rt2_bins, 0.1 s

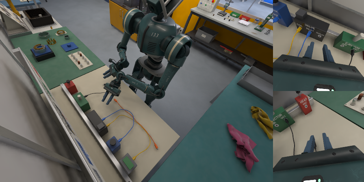R 374 -177 82, 71 -39 -59, -49 -87 0, 27. L 522 68 117, 77 19 -61, 23 -97 -2, 31. Base. Camera 727 505 855, -47 -40 -79, -74 67 10

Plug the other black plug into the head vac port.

0 127 135 119 129 129 136 191 123 147 129 128 128 135 184 128 128 128
